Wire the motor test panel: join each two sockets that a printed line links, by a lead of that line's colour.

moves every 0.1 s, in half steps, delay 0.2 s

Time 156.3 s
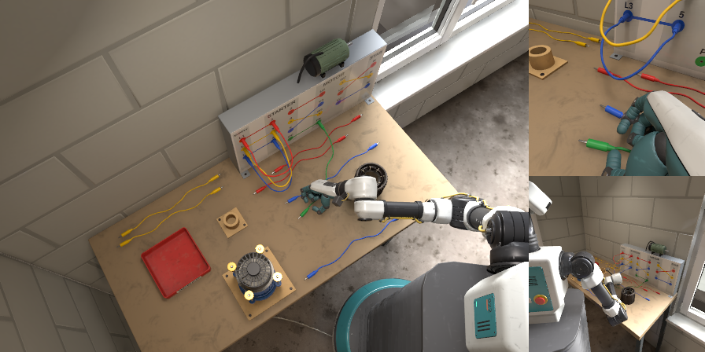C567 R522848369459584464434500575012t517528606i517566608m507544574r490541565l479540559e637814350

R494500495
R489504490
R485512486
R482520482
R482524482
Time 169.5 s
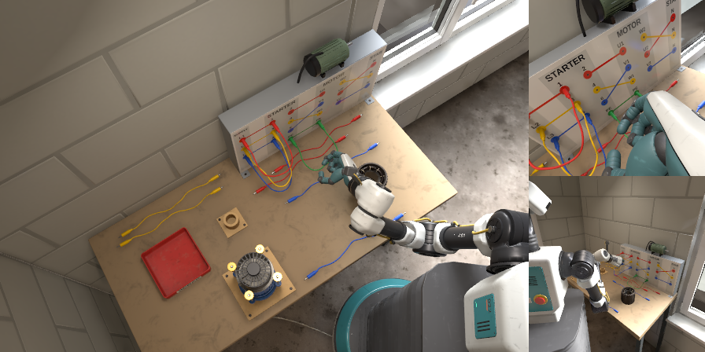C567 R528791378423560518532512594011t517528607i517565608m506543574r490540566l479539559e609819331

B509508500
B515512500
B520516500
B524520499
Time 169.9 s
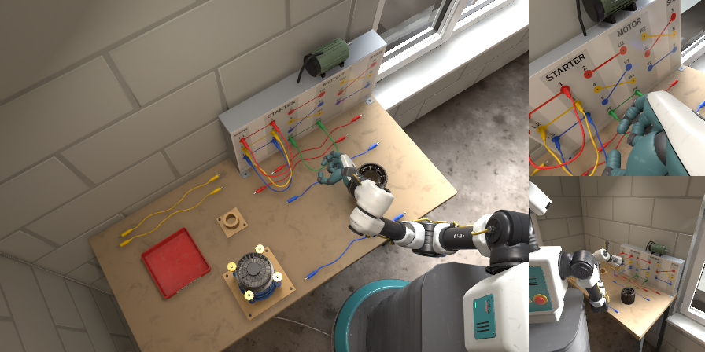C567 R527791378422560518532512594011t517528607i517565608m506543574r490540566l479539559e607819330

R495498497 B528523499
B532527500
B536530500
B540534499
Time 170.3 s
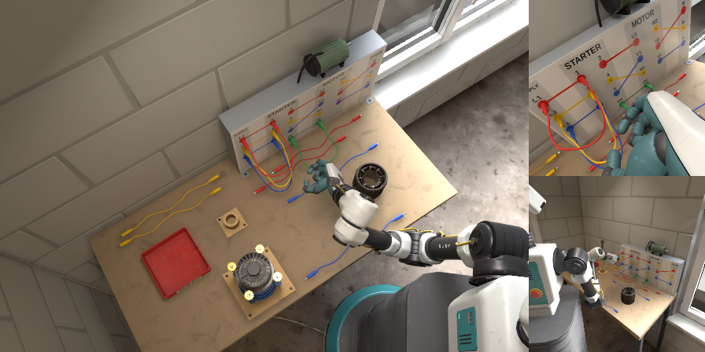C567 R515791371422560519532512594011t517528607i517565608m506543574r490540566l479539559e596819323

B543536499
B545538500
B548541500
B550542499
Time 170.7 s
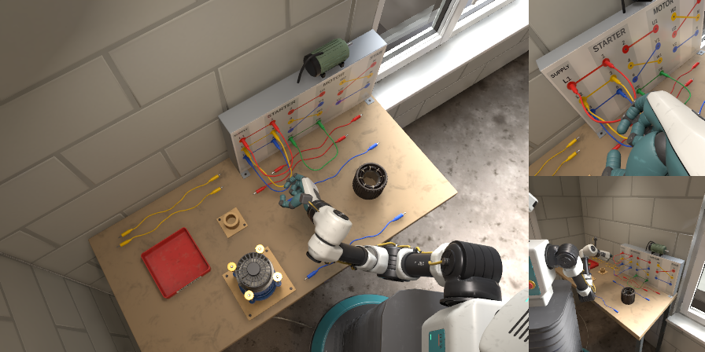C567 R497791360423560519532512594011t517528607i517565608m506543574r490540566l479539559e577819312

B552543499
B553544499
B553545499
B553545499
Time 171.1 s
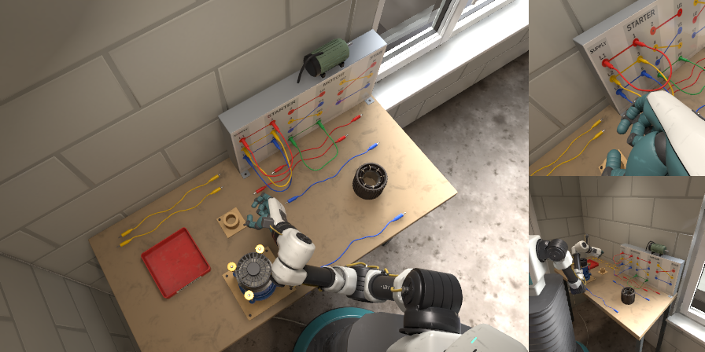C567 R474791345423560519532512594011t517528607i517565608m506543574r490540566l479539559e554819297

B553545500
B553544500
B551543499
B550542499
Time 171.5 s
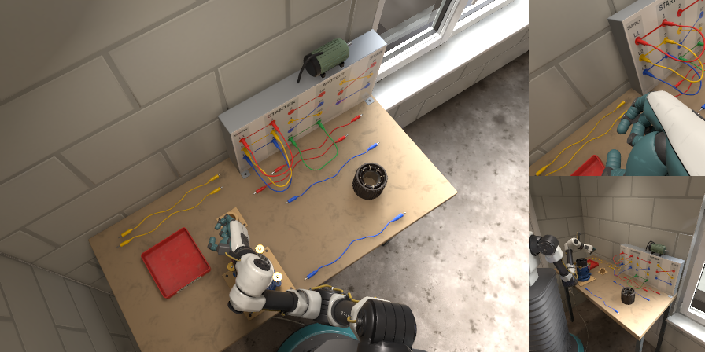C567 R448791330423560519533512594011t517528607i517565608m506543574r490540566l479539559e528819282

B547539500
B546538500
B542535499
B539533499
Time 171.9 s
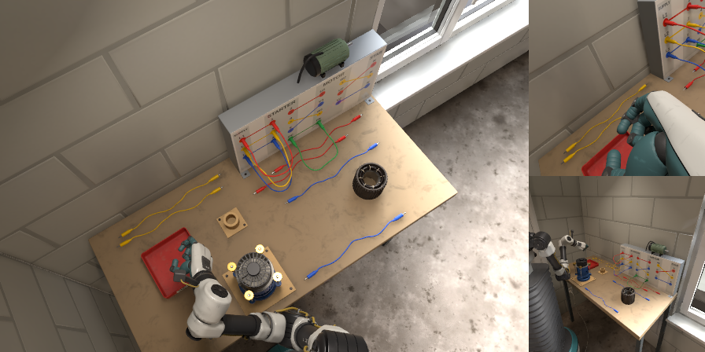C567 R424791315423560519533512594011t517528607i517565608m506543574r490540566l479539559e505819268

B535530499
B531526500
B527522500
B523519500
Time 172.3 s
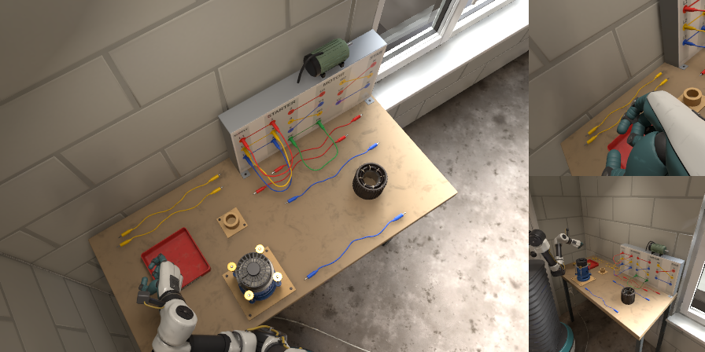C567 R405791304423561519533512594011t517528607i517565608m506543574r490540566l479539559e486819256

B519516499
B514512500
B509507500
hold
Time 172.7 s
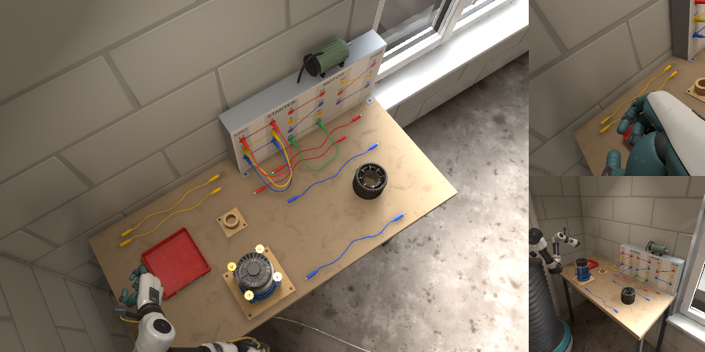C567 R394791297423561519533512594011t517528607i517565608m506543574r490540566l479539559e475819250

hold
hold
hold
hold
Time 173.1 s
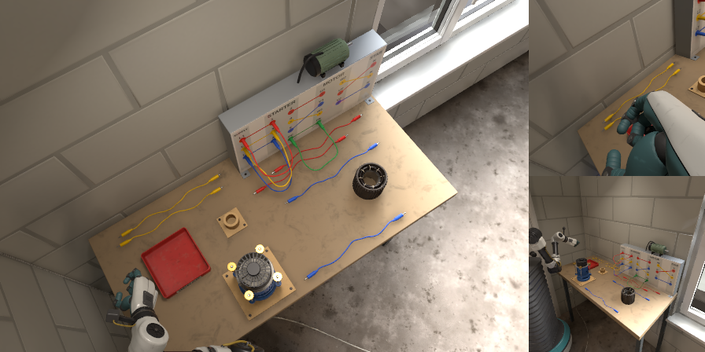C567 R391791296423560519533512594011t517528607i517565608m506543574r490540566l479539559e472819248

hold
hold
hold
hold
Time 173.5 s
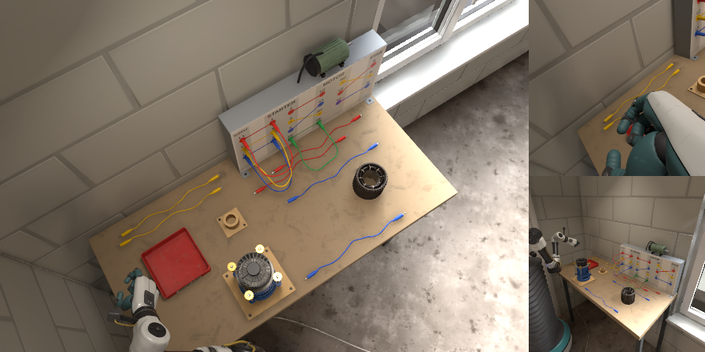C567 R392791296423560519533512594011t517528607i517565608m506543574r490540566l479539559e472819248

hold
hold
R492502503499500497500
R480510512497502492500
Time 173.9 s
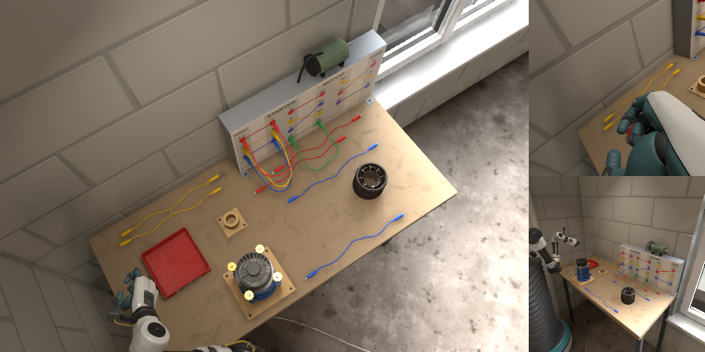C567 R392791296423560519533512594011t517528607i517565608m506543574r490540566l479539559e472819248

R461524528496502487500
R446534540495502479500
R432544551493504474500
R424550558492504471500
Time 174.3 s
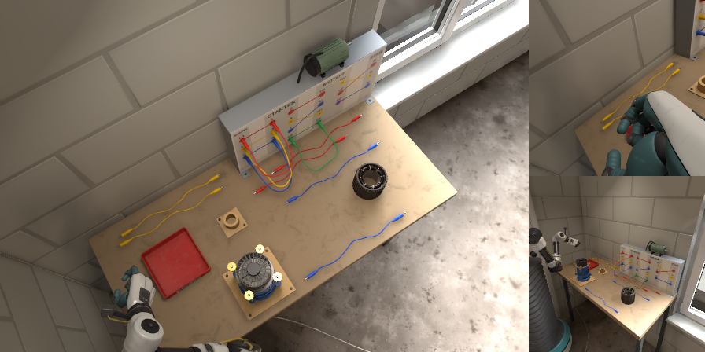C567 R388794299426565519534512593011t517528607i517565608m506543574r490540566l479539559e469817250

R427556562492502471500
R437558567493496470500
R455562571495486470500
R475564577496474471500
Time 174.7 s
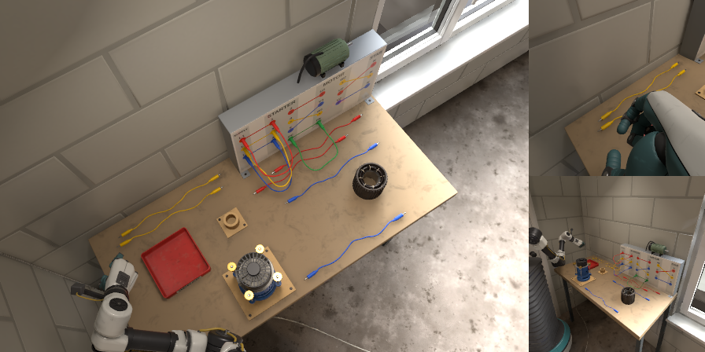C567 R374805311440579516538510592011t517528607i517565608m506543574r490540566l479539559e456810256

R496572583497464474500
R509572585498456477500
R515576586498452477500
R515574581500454478500
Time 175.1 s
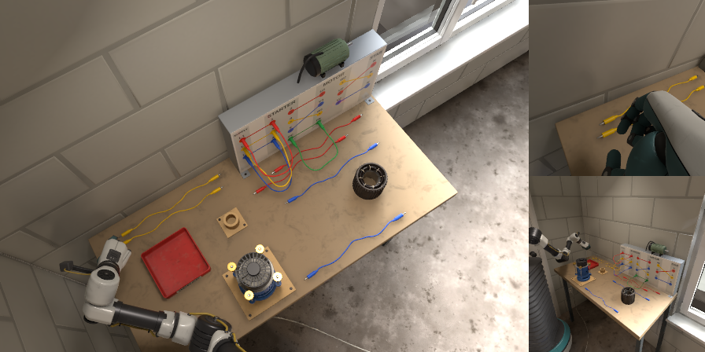C567 R368820326456590505525507597011t517528607i517565608m506543574r490540566l479539559e451803266

R514572565503462486500
R511566546505470494500
R511558523508480502500
R508546506509488509500
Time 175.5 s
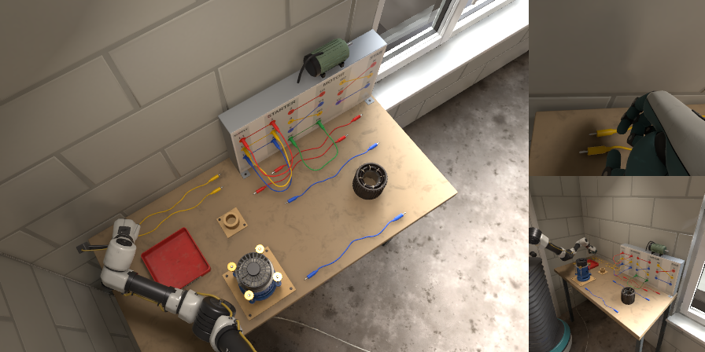C567 R371836342470595493496506600011t517528607i517565608m506543574r490540566l479539559e453798275

R508534497506496510500
R504520496505498507500
hold
hold
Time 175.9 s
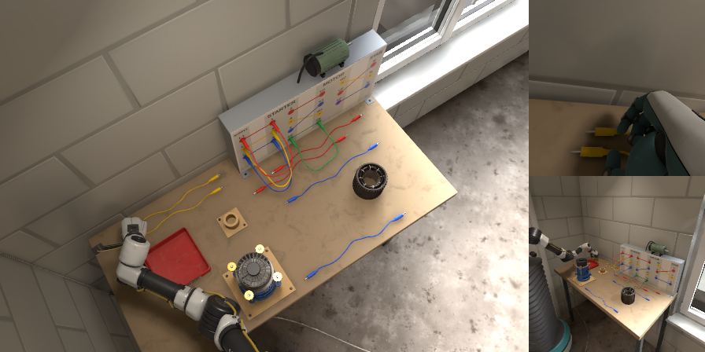C567 R372847346468595494486501599011t517528607i517565608m506543574r490540566l479539559e457800275

hold
R496500494
R491504491
R486510488501502498500
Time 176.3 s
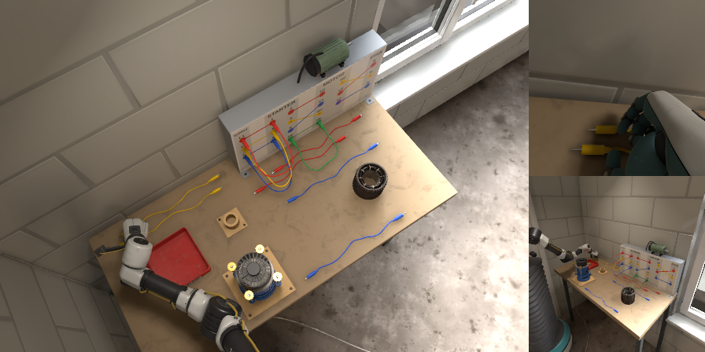C567 R372848346467594495485500599011t517528607i517565608m506543574r490540566l479539559e457800275

R482516487499502497500
R482522487
R486524488501500498500
R495516493
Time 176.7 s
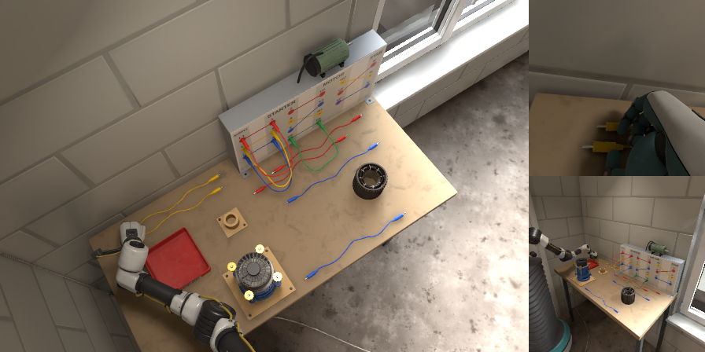C567 R368852344468595495486501599011t517528607i517565608m506543574r490540566l479539559e453800273

R499516493i500501501
hold
hold
Ri499502502
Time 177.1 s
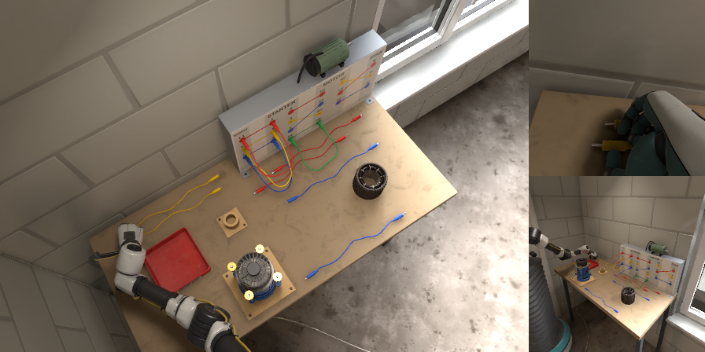C567 R367853343468595497486498599011t517528607i518564606m506543574r490540566l479539559e449798271

hold
Ri499502503
hold
Rt501505500i500497502
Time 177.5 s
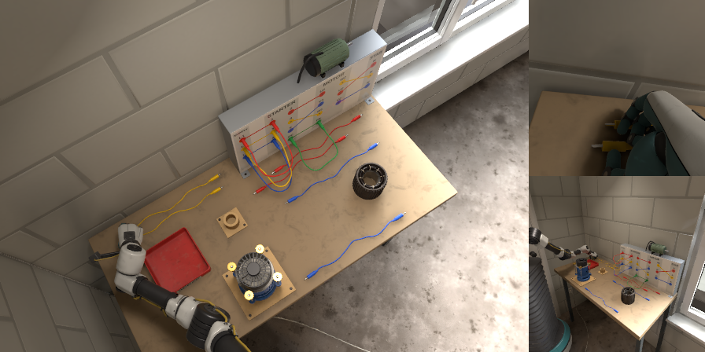C567 R367853343468595497486498599011t517528607i518564606m506543574r490540566l479539559e449798271

Ri500496501
Ri500496501
Rt500502499i500496500
Rt500502499i501496500
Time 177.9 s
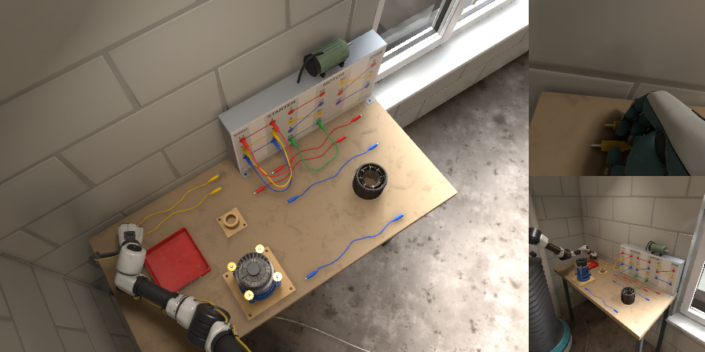C567 R367853343467595497486498599005t518532607i518562607m506543574r490540566l479539559e449798271

Rt500498500i501496501
Rt500496500i500496501
Ri500497501
Ri500496501
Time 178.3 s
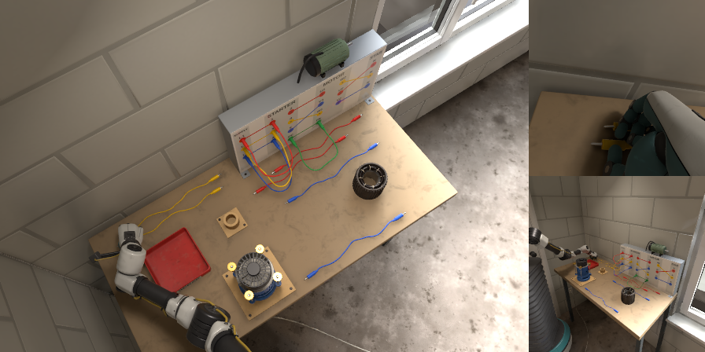C567 R367853343467595497486498599002t518533606i519557607m506543574r490540566l479539559e449798271

Ri500496501
hold
Rt500501500i500501500
Rt500504498i500500499m500500499r500500498l500500499
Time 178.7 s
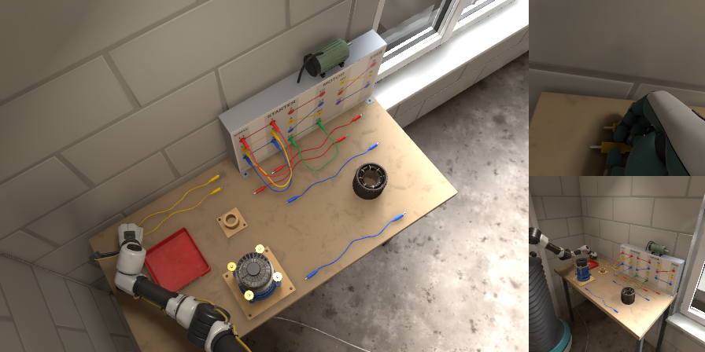C567 R367853344467595497486498599003t518530606i519553607m506543574r490540566l479539559e449798271

Rt500504499m500500498l500500498
R503510495t500504499i500499501m500500497r500500497
R503504495r500501498l500500498
R504494497m500500498r500501498
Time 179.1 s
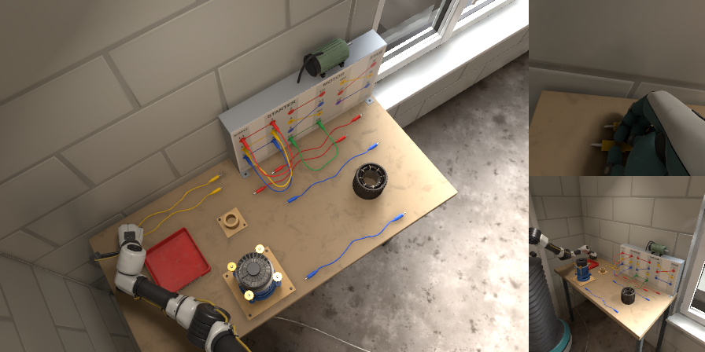C567 R367853343468595497486499599000t518533605i520552604m506543572r490540564l479540558e449798271

R504484497
R502478496t500502499i500498501
R502474496t500503499i500497499m500500499
R502478496t500504499i500496499r500500499l501500499
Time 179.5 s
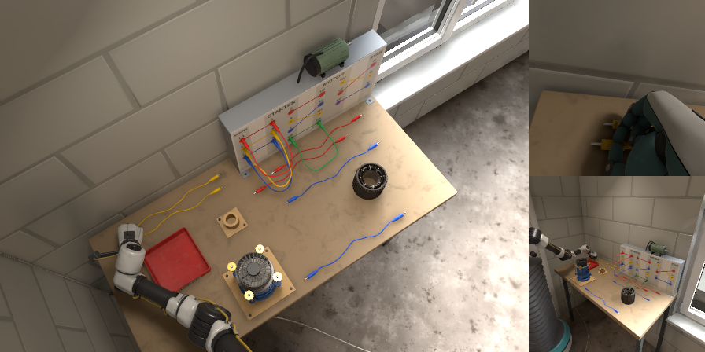C567 R367852343468595496486500599000t518535605i519551606m506543570r490541562l478540556e450799271

Rt500504502i500501502m500500505r500499504l500500504
hold
Rt500504501i500501501
Rt500502500
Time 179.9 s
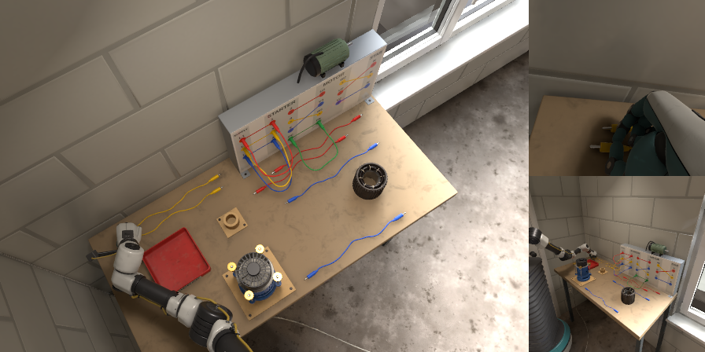C567 R367849343468595496486500599000t518538606i519551608m506543572r490540564l479539558e451799272

Rt500502498i500497498m500500499r500501499l501500499
R502496496500504504500t500500499i500499499
R504496496500510509500t500494501i499506499
R504498496499512511500t500490501i498513500m500500501r500500501
R503498495499514511500t500490501i498513500l500500501
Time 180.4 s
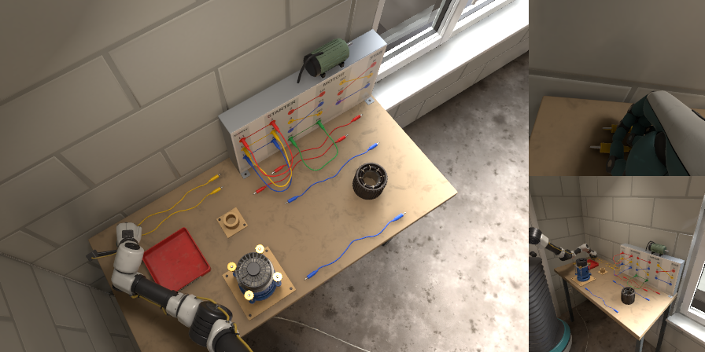C567 R367849343467594496487500599000t517539606i519551608m506543573r490541565l479539559e451799272

R502498496501514512500
R502498496501512512500t500498499
R504498497499510511500t500499499
R502498496500508509500
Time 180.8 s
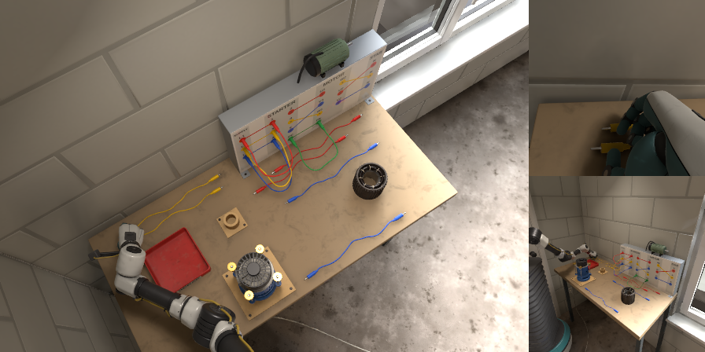C567 R367850343460592499497500600010t517529607i517565608m506543574r490541566l479539560e453801271

R502496496500506504500
R502496496
hold
hold
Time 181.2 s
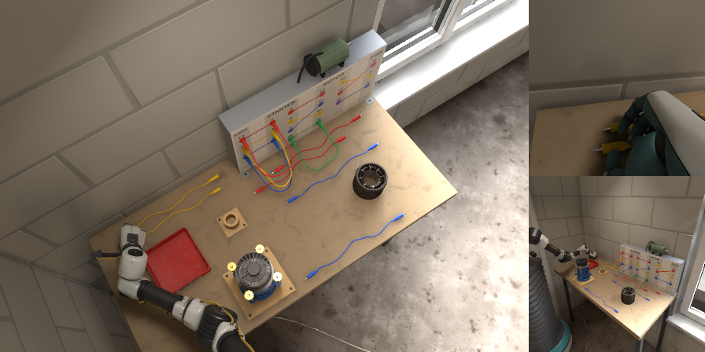C567 R367850342455589501502500600011t517528606i517566608m506543574r490541566l479539560e454802270

R503504499501500498500
R504512497500500496500
R502516496
R502514496
R503512495
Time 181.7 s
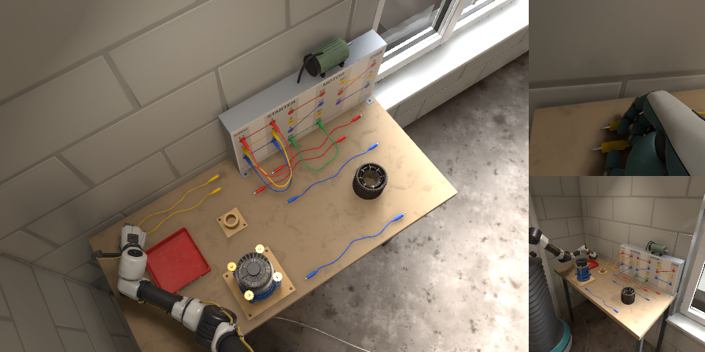C567 R367852342456590501503500600011t517528606i517566608m506543574r490541566l479539560e453802270

R506512492
R507512490
R507514490i500500501
hold
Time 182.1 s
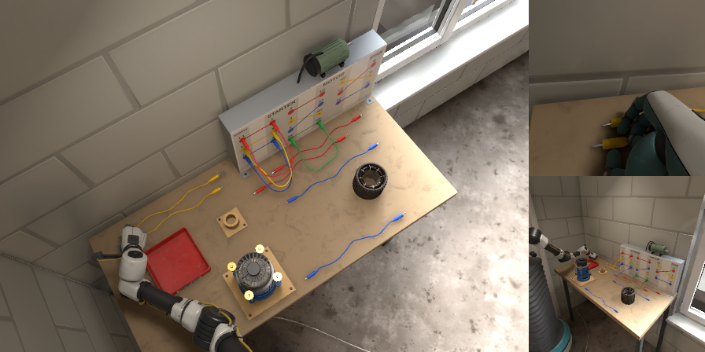C567 R367853342456590502503499600011t517528606i518565607m506543574r490541566l479539560e453802269

hold
R499502497498500499500
hold
hold
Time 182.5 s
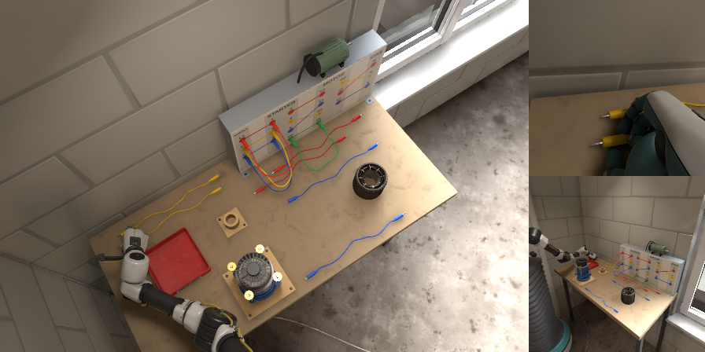C567 R368855341457590502503500600011t517528606i518565608m506543574r490541566l479539560e454803269

Rt500500501
Rt500505500i500495500
hold
Rt500504500i501495500
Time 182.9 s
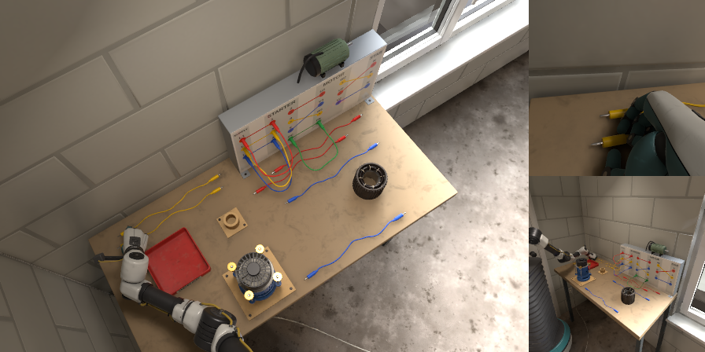C567 R368855341457590502503500600011t517528606i518565608m506543574r490541566l479539560e453802269

Rt500501500i500499500
Rt500502499i501496498m500500499r500500499l500500499
Rt501507497i502491496m500500497r500500497l500500497
R502498496t501510495i502488494
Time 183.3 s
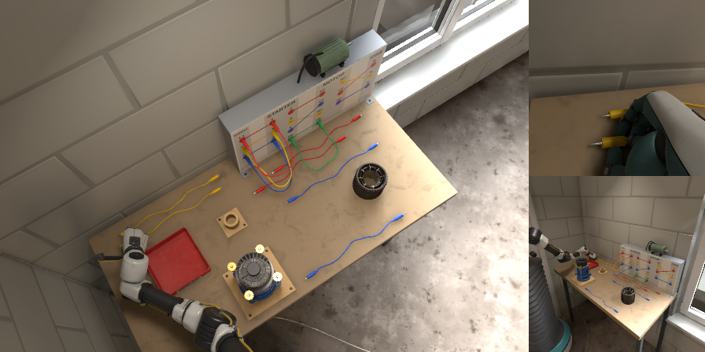C567 R368855341457590501503500600005t518532606i518561608m506543574r490541566l479539560e453802269

R502490496t501510495m500500497r500500497l501500497
R501482498501500503500t501510496i501492497m500500497r500500497
R501474498t500506498i501495499m500500497l501501498
R501472498500500504500t500503499i501497500m500500497r500500497l500500498
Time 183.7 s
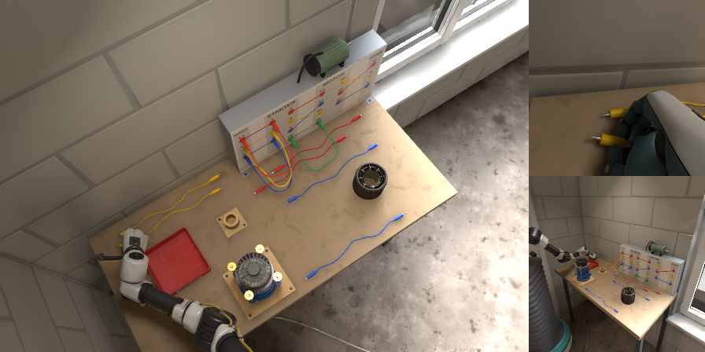C567 R368855341457590501503500600000t518534605i519556606m507543571r490540563l479540557e454802269

R501472498m500500497l500500498
R503478499m500500497r499500497l500500498
R503486499t500505498i500495498m500500497l500501498
hold
